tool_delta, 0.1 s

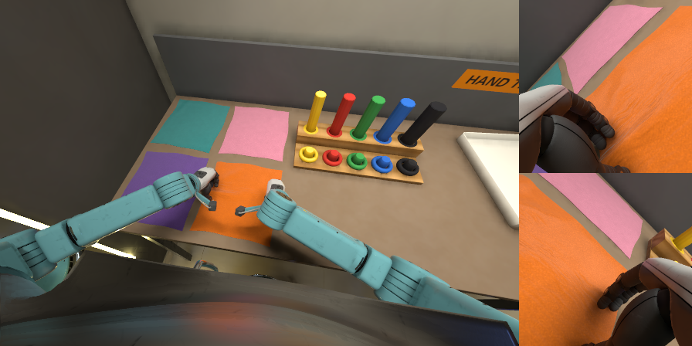R 41 598 272, -1 100 0, 20 0 98, 49, tips 15 16 125, 21 75 125, 4 85 125. L -160 597 313, 0 100 1, -20 1 -98, 35, tips 15 -21 125, 21 -72 125, 4 -68 126. Base. Head 9 57. Camera 1413, 0 84 54, 100 0 0

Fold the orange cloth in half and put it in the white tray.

R499501503500500500481t502518496i500489498m500494499 L499502504499500500485t500494499i500500500m500501499 E499500
